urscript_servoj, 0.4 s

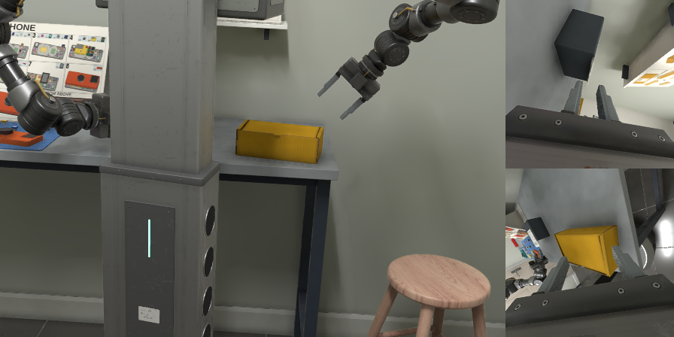R joints 55 60 -82 102 -48 12 -57, 434 -266 143, -1 65 -76, 4 -76 -65, 75. L joints 1 50 -94 98 68 13 -52, 315 258 82, 88 -46 -10, 9 -4 99, 25. Torso joints 885. Base. Camera -1236 -452 495, 92 22 -31, 25 -97 5
servoj([0.9603, 1.0417, -1.4227, 1.7767, -0.8357, 0.2158, -0.9961]) # right
rq_move(80) # right
servoj([0.0247, 0.8728, -1.6457, 1.7106, 1.1911, 0.2284, -0.9086]) # left
rq_move(197) # left
set_torso([0.885])
set_base([0.000, 0.000, 0.0000])

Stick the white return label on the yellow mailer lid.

servoj([0.9888, 1.0262, -1.4230, 1.7856, -0.8988, 0.1883, -0.8968]) # right
servoj([0.0245, 0.8719, -1.6454, 1.7115, 1.1911, 0.2254, -0.9121]) # left
set_base([0.000, 0.000, -0.0002])
